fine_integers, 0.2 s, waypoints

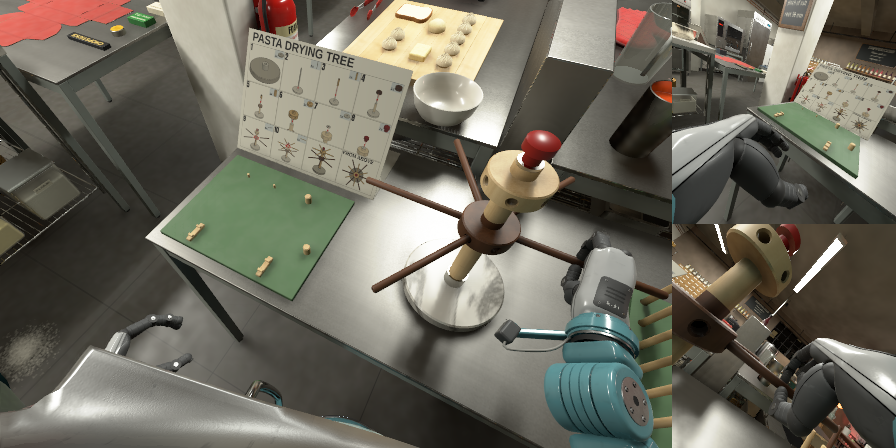R 442 -265 206, 71 -19 -68, 65 -22 73, 0, tips 18 35 106, 20 56 107, 7 44 63. L 202 324 61, 60 -62 -50, -71 -70 1, 54, tips 15 -12 124, 21 -81 125, 4 -81 125. Base. Camera 113 20 635, 56 16 -81, 27 -96 0
44239,-26471,20625,19580,14261,6618,17,1806,3473,10578,2021,5577,10731,651,4403,6299,20241,32428,6121,22410,-9319,12873,5395,1545,-1215,12410,2107,-8105,12532,425,-8115,12494,0,0,0

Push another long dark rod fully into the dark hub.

44599,-25132,20631,19580,14262,6628,0,1853,4106,10259,2064,4889,10344,648,4406,6289,20228,32415,6131,22408,-9322,12874,5397,1576,-1247,12412,2103,-8102,12534,435,-8145,12492,2,-5,0
